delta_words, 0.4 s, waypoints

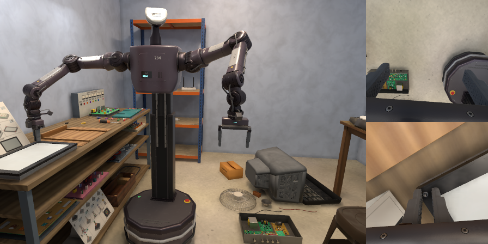R -854 410 1288, 0 100 0, 84 0 -54, 14. L 230 326 977, 0 100 0, -99 0 15, 110. Base. Camera 1223, 0 23 97, 100 -1 0

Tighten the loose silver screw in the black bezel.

R away 1 ccw 51 L right 0 B500500500
